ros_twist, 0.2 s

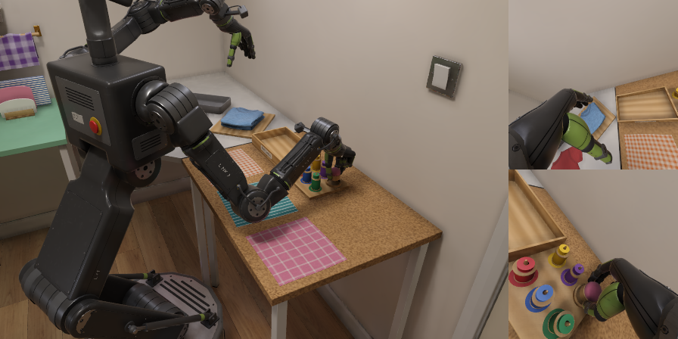R 494 -436 52, 1 -1 -100, 100 -7 1, 33, tips 14 21 124, 23 70 125, 7 70 125, -10 43 56, -22 41 51. L 480 -63 366, 0 0 -100, -100 0 0, 96, tips 15 12 123, 21 -106 124, 4 -106 125, -13 -107 122, -28 -104 102. Base. Camera -513 -910 731, 66 53 -52, 62 -78 -1

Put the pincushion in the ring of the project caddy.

right_twist: {linear: {x: -0.004, y: 0.001, z: -0.004}, angular: {x: 0.00, y: 0.00, z: 0.00}}
right_gripper: {position: 0.018}
right_thumb: {thumb_x: 0.000, thumb_y: 0.000, thumb_z: 0.000}
right_index: {index_x: 0.000, index_y: 0.000, index_z: 0.000}
right_middle: {middle_x: 0.000, middle_y: 0.000, middle_z: 0.000}
right_ring: {ring_x: 0.000, ring_y: 0.000, ring_z: 0.000}
right_little: {little_x: 0.000, little_y: 0.000, little_z: 0.000}
left_twist: {linear: {x: 0.000, y: 0.000, z: 0.000}, angular: {x: 0.00, y: 0.00, z: 0.00}}
left_gripper: {position: 0.096}
left_thumb: {thumb_x: 0.000, thumb_y: 0.000, thumb_z: 0.000}
left_index: {index_x: 0.000, index_y: 0.000, index_z: 0.000}
left_middle: {middle_x: 0.000, middle_y: 0.000, middle_z: 0.000}
left_ring: {ring_x: 0.000, ring_y: 0.000, ring_z: 0.000}
left_little: {little_x: 0.000, little_y: 0.000, little_z: 0.000}
cmd_vel: {linear: {x: 0.000, y: 0.000}, angular: {z: 0.00}}
